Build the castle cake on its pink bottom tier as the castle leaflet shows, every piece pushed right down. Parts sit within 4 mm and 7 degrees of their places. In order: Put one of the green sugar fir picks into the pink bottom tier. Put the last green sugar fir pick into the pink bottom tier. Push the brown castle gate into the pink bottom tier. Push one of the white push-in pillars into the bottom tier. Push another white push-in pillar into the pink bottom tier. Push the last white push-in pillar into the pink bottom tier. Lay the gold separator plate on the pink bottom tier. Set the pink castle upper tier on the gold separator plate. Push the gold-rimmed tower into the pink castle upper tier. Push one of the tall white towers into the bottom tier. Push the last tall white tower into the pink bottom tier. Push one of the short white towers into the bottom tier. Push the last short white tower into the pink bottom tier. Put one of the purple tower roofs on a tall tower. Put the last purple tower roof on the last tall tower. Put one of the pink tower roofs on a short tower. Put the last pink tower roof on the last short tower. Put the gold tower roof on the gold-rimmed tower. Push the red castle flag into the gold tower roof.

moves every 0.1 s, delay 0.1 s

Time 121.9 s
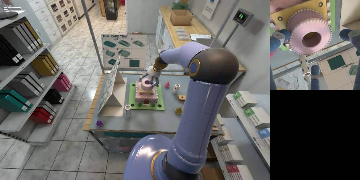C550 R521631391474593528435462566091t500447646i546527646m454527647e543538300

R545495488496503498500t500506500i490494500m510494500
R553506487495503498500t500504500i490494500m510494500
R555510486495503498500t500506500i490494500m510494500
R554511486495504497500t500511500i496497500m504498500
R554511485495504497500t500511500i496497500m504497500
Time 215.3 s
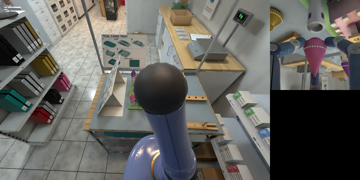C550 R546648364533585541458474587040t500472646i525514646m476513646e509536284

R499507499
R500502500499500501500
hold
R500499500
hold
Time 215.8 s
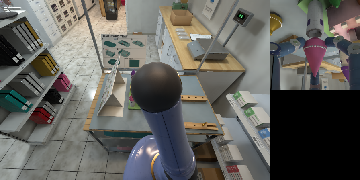C550 R545650363532586540458475587040t500472646i525514646m476513646e507537286

hold
R499504499
R498508498
R499508498499500499500i488491495
R500506499
R500506500500500500500
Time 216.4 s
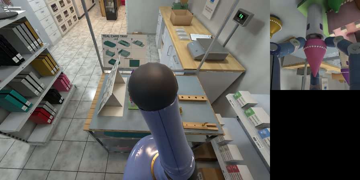C550 R545652363533586540458475587040t500472646i525514646m476513646e506538287

R500507500
R500507500
R500507500
R500505500
hold
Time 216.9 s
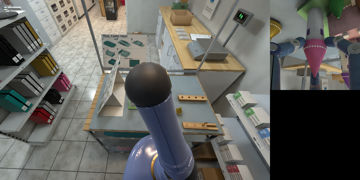C550 R545656363533586540458475587040t500472646i524514646m476513646e504540290

hold
R500502500
Rt500507498i492492497m508495497
Rt500502499i497497499m503498499
Rt500499500i501500500m499500500
Rt500499500i501501500m499501500
Rt500498500i502501500m499501500
Rt500498500i502501500m499501500
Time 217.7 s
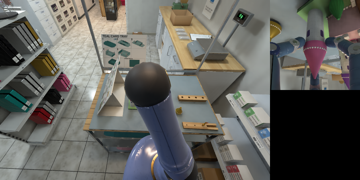C550 R545656363533586540458475587044t500471646i525516646m473515647e504540290

Rt500494500i505502500m495503500
R500499500
Rt500496501m497502500
Ri502500501m499501500
hold
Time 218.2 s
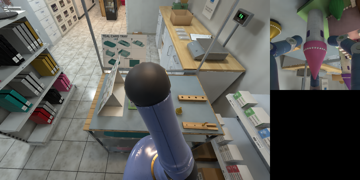C550 R545656363533586540458475587055t500464647i531518646m469518647e504540290

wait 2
R500492500
R500483500
R500471500
R500463500e512486472
R500459500
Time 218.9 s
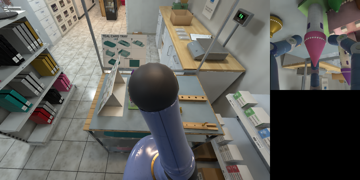C550 R545647363532586540458475587055t500464647i531518647m469518647e509535281

R500461500
R501470500
R501480501
R500490501
hold
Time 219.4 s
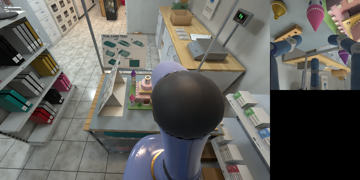C550 R545632363532586540458475587055t500464647i531518647m469518647e516531272

hold
hold
Re504499500
Re512498500
Re517497500
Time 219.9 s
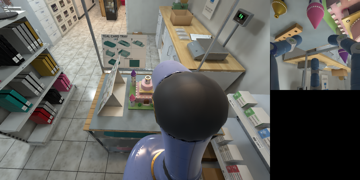C550 R545631363533586540458475587055t500464647i531518647m469518647e516531272

Re517497501
hold
hold
hold
hold
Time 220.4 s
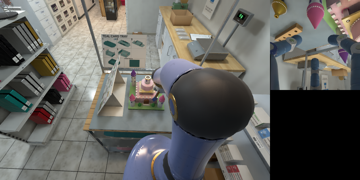C550 R545631363533586540458475587055t500464647i531518647m469518647e522529272

R509502497498500501500t500498500i502501500m499501500
R519504494496499503500t500495500i504503500m496503500
R533508490492499506500
R543511487489499508500m497502500
R547513487486498510500
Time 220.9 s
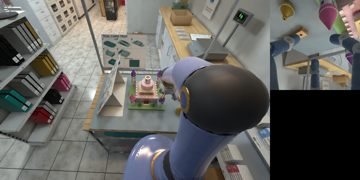C550 R557635359526592531459482589064t500460647i534520647m466520647e528529275

R548516487485497511500
R544524489485497512500
R539532490485497512500
R529540493487497511500
R519543495490498509500
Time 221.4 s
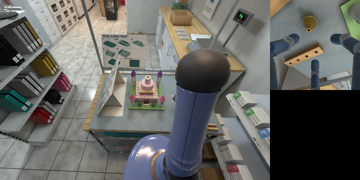C550 R577650353505600505456497590065t500459647i535521647m465520647e533537300

R510535497494499505500
R504524498
R501511499500500500500
hold
R500500500
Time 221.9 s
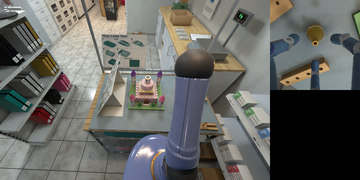C550 R580661352500600500455500590065t500459647i535521647m465520647e537543310

hold
R500501500
R500506500
R499513501
R499520501
R500524501e502512515
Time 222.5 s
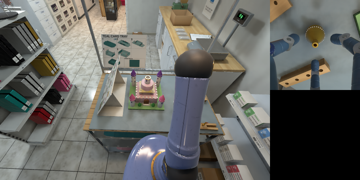C550 R579664352500600500455500589065t500459647i535521647m465520647e538545311

R500526500
R500525500
R500521499
R500515499
R500508500
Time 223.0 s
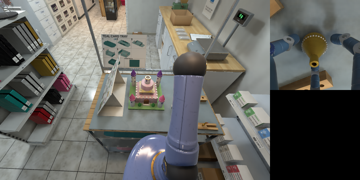C550 R579677352500600500455500590065t500459647i535521647m465520647e540551319

hold
hold
Rt500503500i497498500m503498500
Rt500509500i492495500m507495500
Rt500512500i490494500m510494500
Rt500504499i495497499m505497499
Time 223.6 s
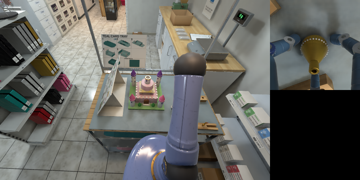C550 R579679352500600500455500590059t500462647i532519647m467519647e541552320

Rt500501500i498499500m502499500
Rt500504499i495497498m505497498
Rt500510498i489494497m510494497
Rt500513496i485491494m515491494
hold
Rt500511496
hold
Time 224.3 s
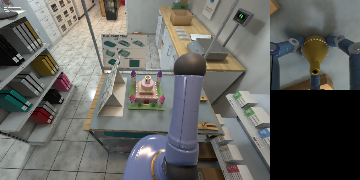C550 R579679352500600500455500590046t500469646i527516646m472516646e541552320

hold
R500490500
R500479500
R498466500
R496456502
R491450505e483479474
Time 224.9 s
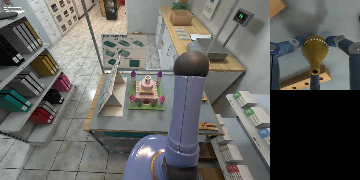C550 R579668353500600500455500590046t500469646i527516646m473516646e539548315

R486449509e482482475
R479452515499499500500
R472457518
R466463522499499500500
R462468525
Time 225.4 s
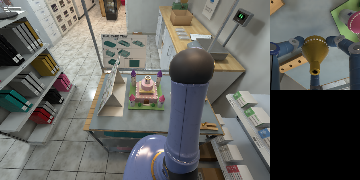C550 R568643359500600500455500589046t500469646i527516646m473516646e531539302

R459473527500499500500
R457476528500499500500
R457477528500499500500
R457478528e483507507
R457477528e483509509
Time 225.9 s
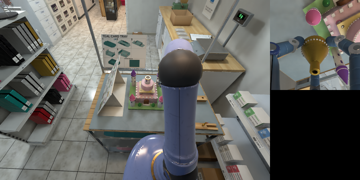C550 R544628375501600500453501588046t500469646i527516646m473516646e521539301

R457477528500499500500e485511511
R458478527e486512513
R460480526500499501500
R467489522
R474499517
